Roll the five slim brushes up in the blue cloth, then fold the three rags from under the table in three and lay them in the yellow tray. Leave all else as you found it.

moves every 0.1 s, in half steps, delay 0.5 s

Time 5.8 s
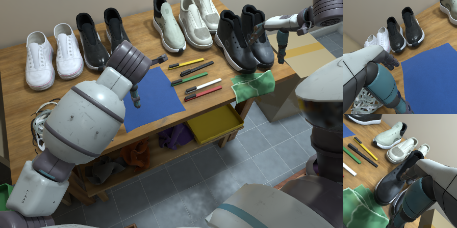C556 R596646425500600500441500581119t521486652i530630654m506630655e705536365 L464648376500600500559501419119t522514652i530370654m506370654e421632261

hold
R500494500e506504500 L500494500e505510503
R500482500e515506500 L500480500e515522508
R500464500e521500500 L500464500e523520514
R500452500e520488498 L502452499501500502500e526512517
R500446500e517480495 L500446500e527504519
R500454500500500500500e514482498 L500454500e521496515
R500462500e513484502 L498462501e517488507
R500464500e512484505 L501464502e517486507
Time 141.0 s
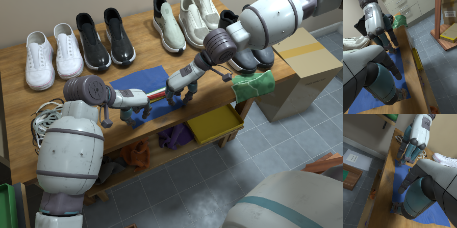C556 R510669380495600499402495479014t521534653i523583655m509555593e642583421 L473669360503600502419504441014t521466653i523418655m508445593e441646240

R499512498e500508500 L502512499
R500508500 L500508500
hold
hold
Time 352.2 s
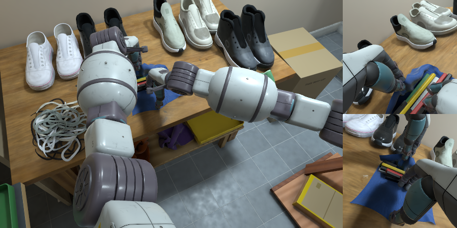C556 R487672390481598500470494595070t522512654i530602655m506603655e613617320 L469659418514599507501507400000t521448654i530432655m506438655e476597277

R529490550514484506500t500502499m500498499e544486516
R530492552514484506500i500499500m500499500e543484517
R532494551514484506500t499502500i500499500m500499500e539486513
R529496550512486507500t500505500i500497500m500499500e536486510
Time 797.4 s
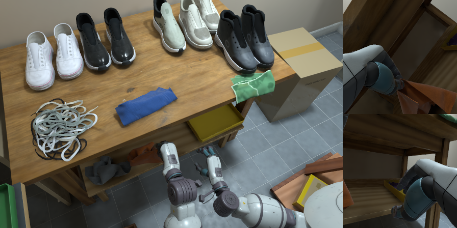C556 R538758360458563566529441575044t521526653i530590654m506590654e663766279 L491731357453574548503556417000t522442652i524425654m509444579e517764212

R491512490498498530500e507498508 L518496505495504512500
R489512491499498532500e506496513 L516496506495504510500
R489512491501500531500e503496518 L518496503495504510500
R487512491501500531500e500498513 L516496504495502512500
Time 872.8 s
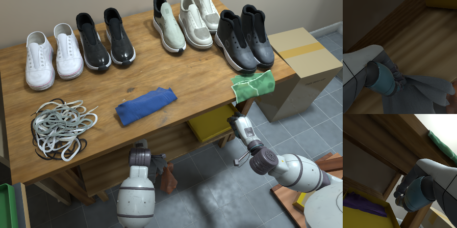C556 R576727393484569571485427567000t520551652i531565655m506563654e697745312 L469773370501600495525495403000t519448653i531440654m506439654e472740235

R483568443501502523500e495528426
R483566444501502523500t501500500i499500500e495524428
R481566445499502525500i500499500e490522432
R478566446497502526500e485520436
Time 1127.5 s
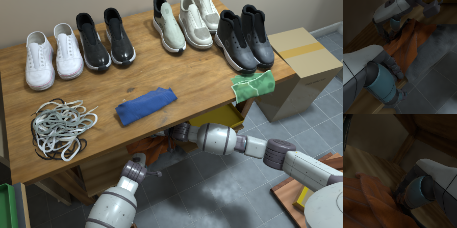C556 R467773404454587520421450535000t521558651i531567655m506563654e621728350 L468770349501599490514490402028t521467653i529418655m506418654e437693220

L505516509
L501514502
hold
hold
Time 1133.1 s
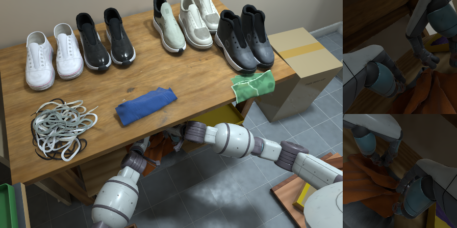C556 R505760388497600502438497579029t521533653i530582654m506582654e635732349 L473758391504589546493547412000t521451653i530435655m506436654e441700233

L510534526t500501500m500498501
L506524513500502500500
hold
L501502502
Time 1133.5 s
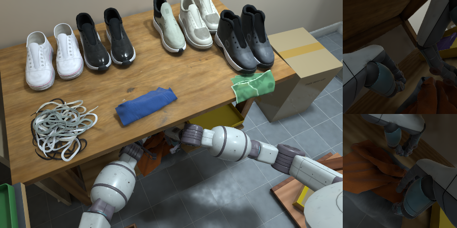C556 R508765381505600492447510584029t521533653i530582654m506582654e631734347 L478760406512585551479553417000t521448652i530436655m506439653e441689254

hold
hold
R499514498 L499514498
R499526496 L499528498
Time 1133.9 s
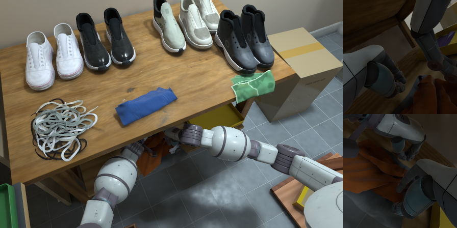C556 R508765382505600492446510584029t521533653i530582654m506582654e631734347 L479765410514585551477553418000t521451653i531436655m506437654e443689260

R499530496499500498500 L501534498
R499526498 L500528500
R500520500 L500520500t501498500i499502499m500501500
R500516500 L500516500t502489497i499508497m500504499
Lt503480493i499514494m501507497
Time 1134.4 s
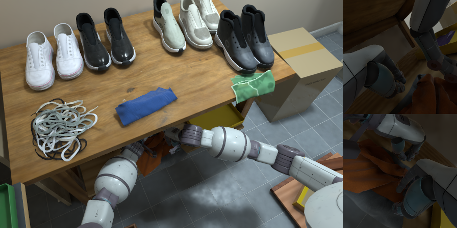C556 R508767381505600492446510584029t521533653i530582654m506582654e631734346 L479767410514585551477553418000t521451653i531436655m506437654e443689260

L500506500t504477490i499517492m501508496
hold
Li498516493
Rm501500501
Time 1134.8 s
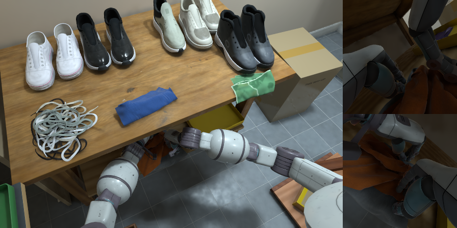C556 R507772381506599491446510584029t521533653i530582654m506582654e631736345 L479772410514585551477553418000t521450653i530436655m506437654e445693261

R502504499
R505506496i500499500
R510506491
R515504487
R519504486m499501501
R519506486
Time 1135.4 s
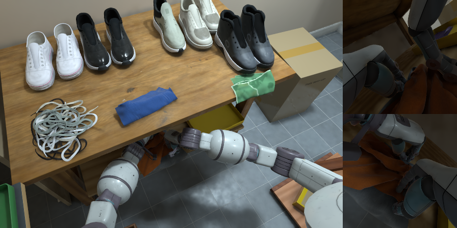C556 R507772381506599492446510584028t521533653i530582654m506582654e631736344 L479773410514585551477553418000t521447652i532437654m506439653e445693261

R519506486
R519506488e521502502
R514506492i500500501m500501500
hold
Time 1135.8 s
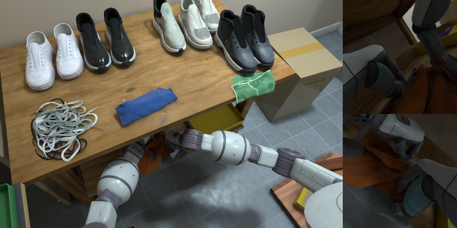C556 R509772380505600492446510584028t521533653i530582654m506582654e633737344 L479773410514585551477553418000t521447652i532437654m506439653e445693261

hold
Ri500500499
hold
hold
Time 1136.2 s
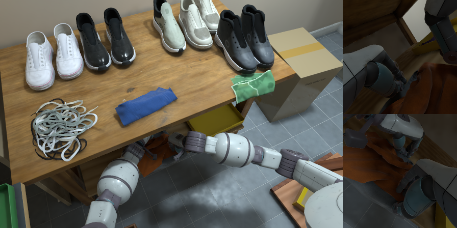C556 R513772376505600492446509584028t521533653i530582654m506582655e637738344 L479773410514585551477553418000t521447652i532437654m506439653e445693261

hold
hold
hold
hold
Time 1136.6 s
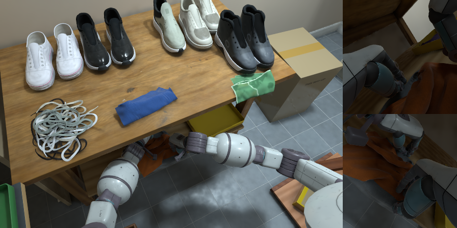C556 R513772376505600492446510584029t521533653i530582655m506583654e637738344 L479773410514585551477553418000t521447652i532437654m506439653e445693261

R507504496m500500501 L496502501
R514504490 L492502502
R517504489 L490502503
R516506489 L489502505
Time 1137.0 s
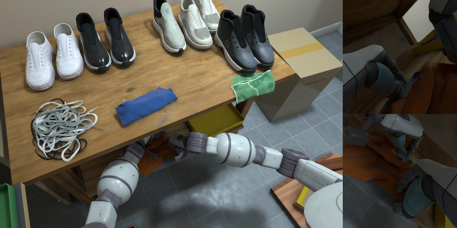C556 R513772376506600492446510584029t521533653i530582654m506583654e637738344 L479773410514585551477553418000t521447652i532437654m506439653e445693261

R516506489 L489502505
R516506489m500499500 L491502505
R516506489 L490502503
R516504491 L490502503
R511504495 L494502502
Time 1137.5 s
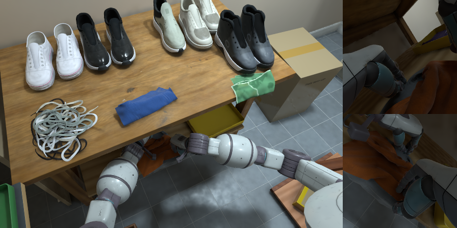C556 R515772374505600492446510584029t521533653i530582654m506583655e639738343 L478773410514585551477553418000t521447652i532437654m506439653e445692261

hold
R500504500m500501501 Lt503482493i497514494m500504497
Lt502490496i498509496m500501499
Lt501497498i499504498m499499500
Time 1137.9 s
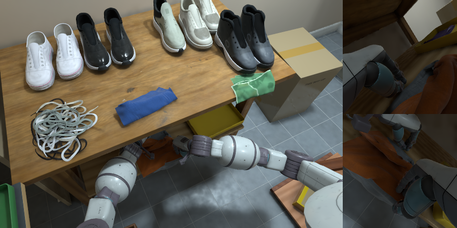C556 R518772372506600492446510584028t521533653i530582654m506582654e642739342 L476773411514585551477553418000t521447652i532437654m506439653e445691263

Lt501503500i501500500m499498501
Rm500502501 Lt500503500
hold
Lt500499500i500503499
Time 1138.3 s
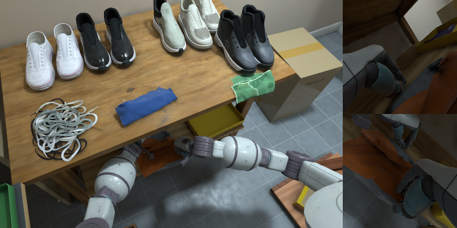C556 R519772371506600492446510584028t521533653i530582654m506581654e643740342 L475773411514585551477553418000t521447652i531437655m506439653e445690263

Lt502489496i499509496m501504498
Lt503481492i499515493m501507496
Lt502484493i499511495m501506497
Rm500502501 L501498502t501492497i499506498m500502499
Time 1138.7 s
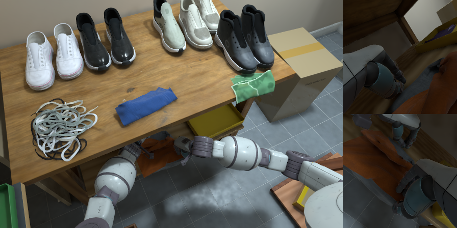C556 R519772371506600492446510584028t521533653i530582654m506582654e643740342 L475773411514585551477553418000t520449651i531435655m505437654e445690263

Rm500503501 L502488501t500501500i499500500m500499500
L506476498t500505501i499498501m500498501
L524472495496500501500
L546476493490500503500i500499500
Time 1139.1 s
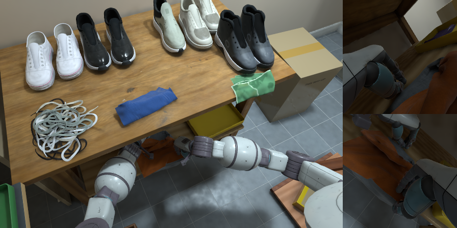C556 R519772371506600492446510584028t521533653i530582654m506582654e643740342 L475773411514585551477553418000t520446650i532438654m506439653e445690263

L558490491487500504500t501497500i500502499m500501500
L555508490487500504500t502487496i499509496m500504498
L538522493490500503500t503478492i499515494m501507496
R501502502 L517526495t503481492i499513494
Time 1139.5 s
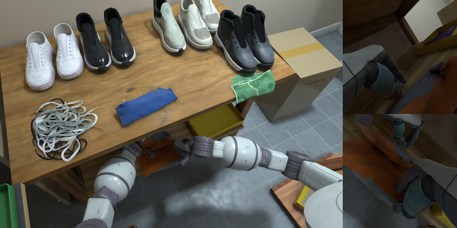C556 R519772371506600492446510584028t521533653i530582654m506582654e643740342 L477769411514585550477552418000t520450651i531435655m506437654e444689262

L504522499t502490496i498507497m501503498
L502518499t500498499i497501500m500501500
L502510499t501492497i497506498m500505499
L500506500t503482493i498514494m500508497
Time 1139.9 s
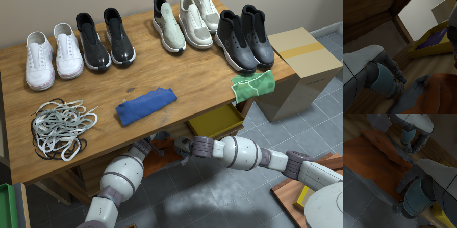C556 R519772371506600492446510584028t521533653i530582654m506582654e643740342 L488770408511590543476544413000t520447651i532437654m506438653e445691262

Lt504481492i498515493
Li498515493
Lt504482493m501507496
hold
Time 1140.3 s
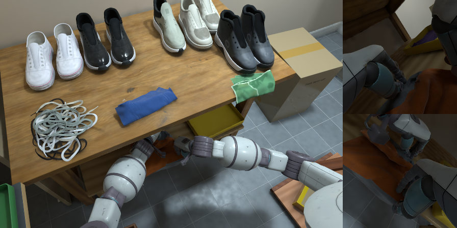C556 R519772371506599492446510584028t521533653i530582654m506582654e643740342 L489773408511590543476544413000t520447650i532436655m506437654e446693262

Rm501503501 L494504502t504482493i495513494
L489502503t504482493
L485502505
Rm500503501 L486502502i497515493
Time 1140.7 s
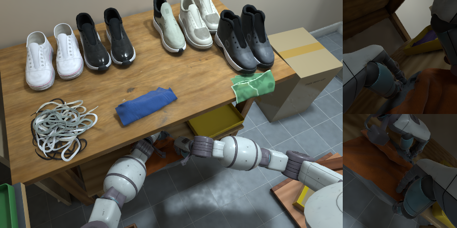C556 R519772371506599492446510584028t521533653i530582654m506582654e643740342 L489773408511590543476544413000t520445650i534439653m505439654e446694262

R500504500 L486502502
Rm499502501 L484502503
L487502504
L487502504
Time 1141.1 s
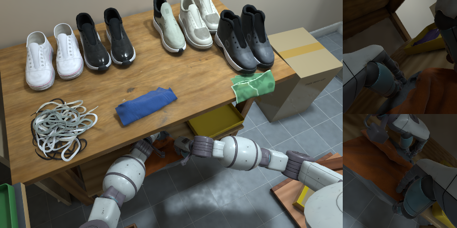C556 R519772371506599492446510584029t521533653i530582654m507583654e643740342 L487774409511590543476544413000t519444650i532437654m505438654e446692263

hold
L496502501
hold
hold
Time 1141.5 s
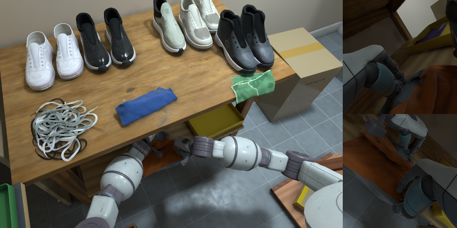C556 R519772371506599492446510584029t521533653i530582654m506583654e643740342 L484774409511590543476544413000t519443650i532437654m505438654e445690264

hold
Lm501506496
Rm500501501
L500504500
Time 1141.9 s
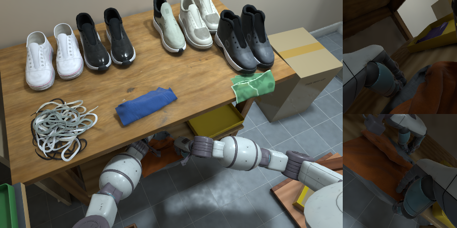C556 R519772371506600492446510584029t521533653i530582654m506583655e643740342 L483774409511590542476544413000t519443650i532437654m505438654e445688265

Lt504488495i497512495m501505497
Lt503496498i498506497m500502499
Lt502503500i499502499m500499500
L500502500t502506501i501500500m500499500
R501502502 L502490499t501506501
R501500502 L506476498
L516472499502500499500t502496499i499506498m500504499
L529478498504500499500t503484495i499512495m500507498
Rm500501500 L536496494504500499500t504479492i498515493m501509496
L531508493504500499500t504480492
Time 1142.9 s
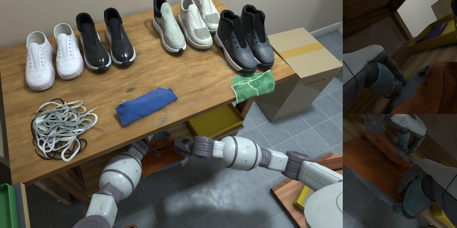C556 R519772371506600492446510584029t521533653i530582654m506583655e643740342 L483774409511590543476544413000t519445650i531436655m505436654e445688265

L519518494504500499500t503487495i498510496m501503498
L510520497t502494498i499505498m500500499
L504520499t501502500i499500500m500498500
L502518501t501501501i499501500m500501500
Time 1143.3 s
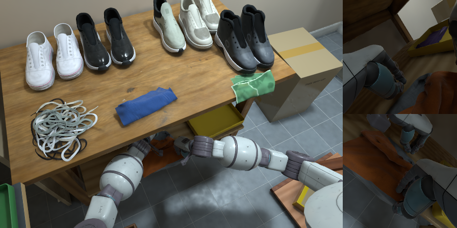C556 R519772371506599492446510584029t521533653i530582654m506583655e643740342 L486769409511589543476545414000t519447650i532437654m505438654e444690262

L500512500t503491497i498508497m501505498
Lt504482493i498515493m501508496
Lt504481492i498516493m501508496
hold
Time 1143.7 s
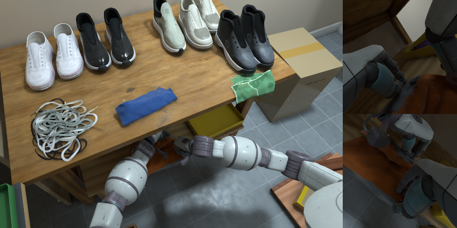C556 R519772371506599491446510584029t521533653i530582654m506583655e643740342 L491772408512588545477547415000t519446650i532437654m505438654e447698259

Rm500500501
Rm500500501 Lt505482493m502508496
Rm500501500 L498504501
Rm500501500 L495504504
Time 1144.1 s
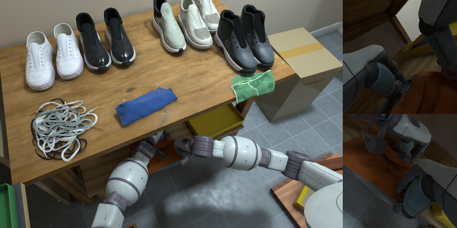C556 R519772371506599492446510584029t521533653i530582654m506583655e643740342 L491773408512588546476547415000t519445650i531437654m505438654e447699259

L491504505
L489504505
L487504506
L487504506
L489504503
L492504502
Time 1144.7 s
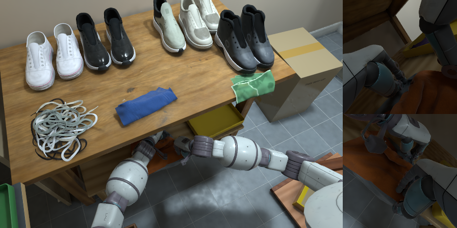C556 R519772371506599492446510584029t521533653i530582654m506583655e643740342 L490774408512588546477547415000t520444650i533438654m506438654e447698260

hold
Rm500500499
hold
R500500500
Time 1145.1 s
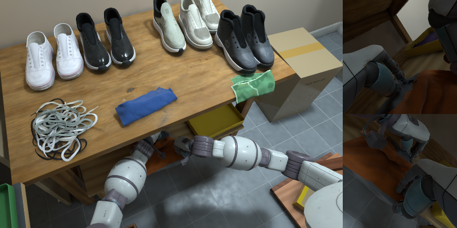C556 R519772371506599492446510584029t521533653i530582654m506583655e643740342 L488774409512588546476547415000t520443650i533438654m506438654e447696261

R500498500
R500496500m500499501
Rm500500501
L496504501
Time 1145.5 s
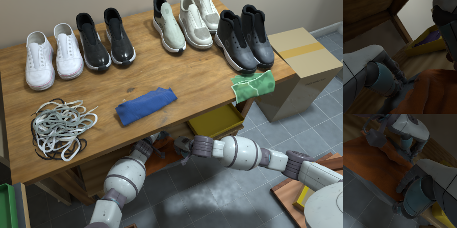C556 R519772371506599492446510584029t521533653i530582654m506583654e643740342 L488774409512588546477547415000t520443650i533438654m506438654e447696261

L492504502
L489504505
L489504505
L487504506
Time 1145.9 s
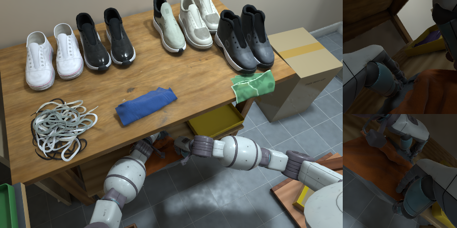C556 R519772371506599491446510584029t521533653i530582654m506583654e643739342 L488774409512588546477547415000t520443650i533438654m506438654e447696261

L487502506
L487502506
hold
hold
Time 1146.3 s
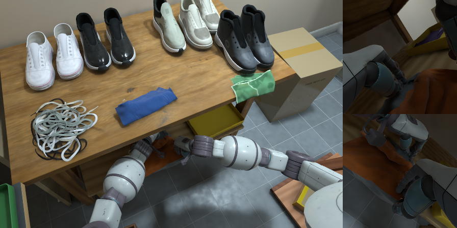C556 R519771371506599491446510584029t521533653i530582654m506583655e643739342 L487774410512588546477547415000t520443650i533438654m506438654e447695262

Rm500499499
hold
hold
hold
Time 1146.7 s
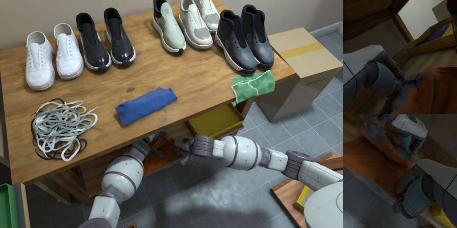C556 R519772371506599491446510584029t521533653i530582654m506583655e643739342 L485774411512588546477547415000t520443650i533438654m506438654e446693264

Rm500500501
hold
hold
hold
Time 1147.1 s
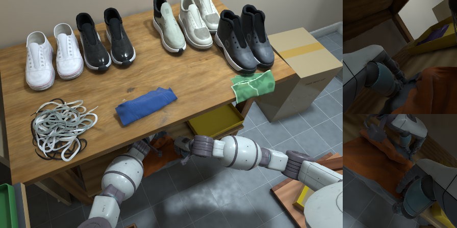C556 R519772371506599491446510584028t521533653i530582654m506582655e643739342 L485774411512588546477547415000t520443650i533438654m506438654e446692264

hold
R496498507 L493504504
R489494514 L488504508
R484496517 L486502510
R484500517 L486502510
R486500517 L489502512
R486500517e490490509 L487502512
R486500517 L488504510
R488500516 L488502510
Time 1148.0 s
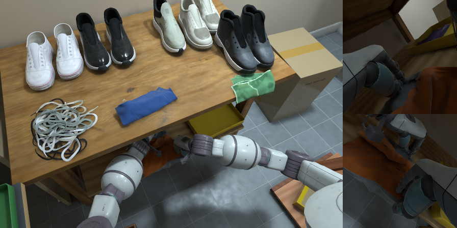C556 R518771373506599491447510584028t521533653i530582654m506582655e641739343 L483774412512588546477547415000t520443650i533438654m506438654e447691266

R492500509 L492502507
hold
hold
hold
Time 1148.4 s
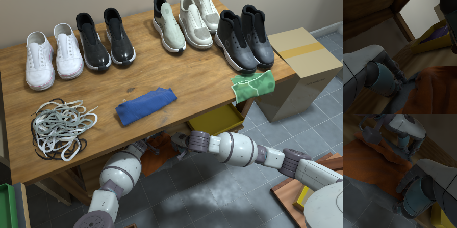C556 R515771377506599491446510584028t521533653i530582654m506582655e638737344 L481774415512588546477547415000t520443650i533438654m506438654e447688269

R500502500
hold
hold
hold
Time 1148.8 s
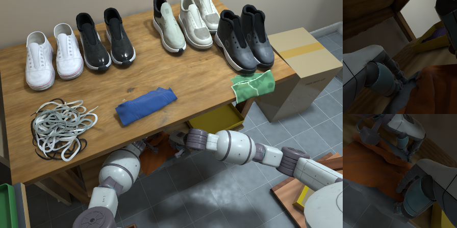C556 R514770379506599491446510584028t521533653i530582654m506582655e637736345 L480774416512588546477547415000t520443650i533438654m506438654e447687271

hold
hold
hold
hold
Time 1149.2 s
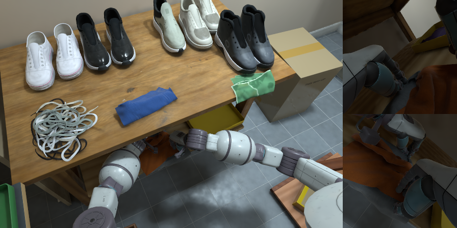C556 R514771379506599491446510584028t521533653i530582654m506582655e637737345 L480774416512588546477547415000t520443650i533438654m506438654e447687271

hold
hold
hold
hold
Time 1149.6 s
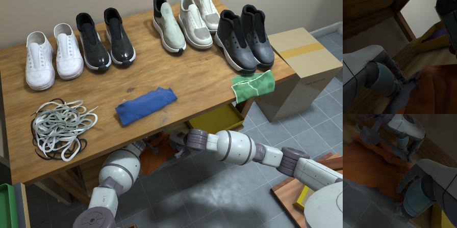C556 R514771379506599491446510584028t521533653i530582654m506582655e637737345 L480774416512588546477547415000t520443650i533438654m506438654e447687271

hold
hold
hold
R508502506
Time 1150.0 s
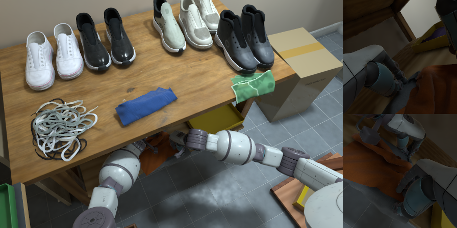C556 R514771379506599491446510584028t521533653i530582654m506582655e637737345 L480774416512588546477547415000t520443650i533438654m506438654e447687271

R516502512
R516506512
R511510507
R505510503
R504508499
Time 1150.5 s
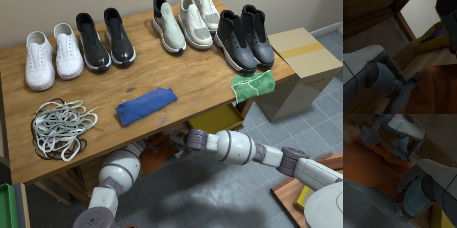C556 R514771379506599491446510584028t521533653i530582654m506582655e638737345 L480774416512588546477547415000t520443650i533438654m506438654e447687270

R507506494
R509504489m500501500
R512504486
R514504485
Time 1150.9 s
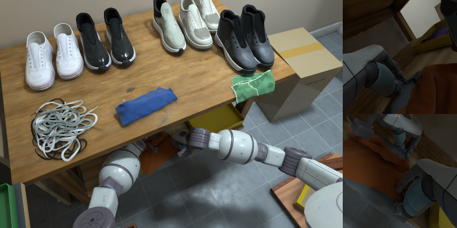C556 R517772381506599491446510584028t521533653i530582654m506582655e640737344 L480774416512588546477547415000t520443650i533438654m506438654e447687270

R514504485
R514504485i500500501
R509504489
Rm500498499
